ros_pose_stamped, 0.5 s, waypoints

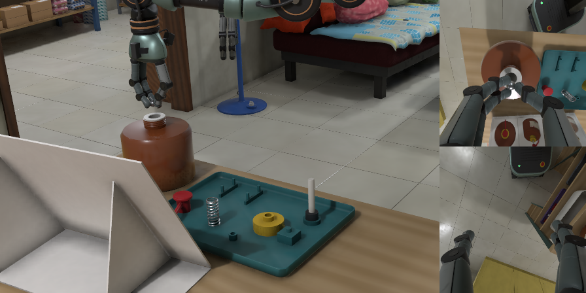R 487 -203 200, 0 0 -100, 0 100 0, 126, tips 0 -75 146, 12 74 147, -12 74 147. L 608 178 187, 0 0 -100, -87 49 0, 4, tips 0 11 145, 12 -11 147, -12 -9 146. Base. Camera 238 1530 645, 16 -91 -38, -99 -14 -7
right_pose: {position: {x: 0.4870, y: -0.2034, z: 0.1996}, orientation: {x: 0.000, y: -1.000, z: 0.000, w: 0.001}}
right_gripper: {position: 0.1261}
right_thumb: {thumb_x: 0.0000, thumb_y: -0.0749, thumb_z: 0.1456}
right_index: {index_x: 0.0115, index_y: 0.0736, index_z: 0.1467}
right_middle: {middle_x: -0.0115, middle_y: 0.0736, middle_z: 0.1467}
left_pose: {position: {x: 0.6078, y: 0.1779, z: 0.1871}, orientation: {x: 0.503, y: -0.864, z: -0.001, w: 0.002}}
left_gripper: {position: 0.0042}
left_thumb: {thumb_x: 0.0000, thumb_y: 0.0112, thumb_z: 0.1453}
left_index: {index_x: 0.0115, index_y: -0.0114, index_z: 0.1468}
left_middle: {middle_x: -0.0115, middle_y: -0.0088, middle_z: 0.1462}
base: {forward: 0.0000, left: 0.0000, turn_left: 0.000}

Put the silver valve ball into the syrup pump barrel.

right_pose: {position: {x: 0.4869, y: -0.2033, z: 0.1996}, orientation: {x: 0.000, y: -1.000, z: 0.000, w: 0.001}}
left_pose: {position: {x: 0.6086, y: 0.1775, z: 0.1679}, orientation: {x: 0.503, y: -0.864, z: -0.001, w: 0.002}}
left_gripper: {position: 0.0000}
left_thumb: {thumb_x: 0.0000, thumb_y: 0.0035, thumb_z: 0.1421}
left_index: {index_x: 0.0115, index_y: -0.0029, index_z: 0.1434}
left_middle: {middle_x: -0.0115, middle_y: -0.0048, middle_z: 0.1447}
